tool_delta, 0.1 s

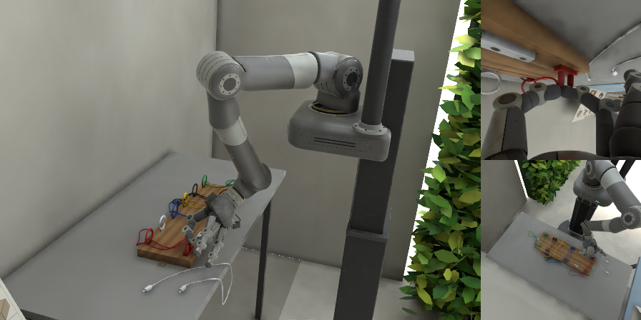R -113 786 1317, -69 62 -36, 46 0 -89, 0, tips 0 -11 158, 30 111 168, 0 8 160, -30 111 167. Base. Camera 851, 2 37 93, 100 -6 0

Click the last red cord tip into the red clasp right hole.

R495500496500500500501t500512493i500501500m500481489r500500500 B500500500
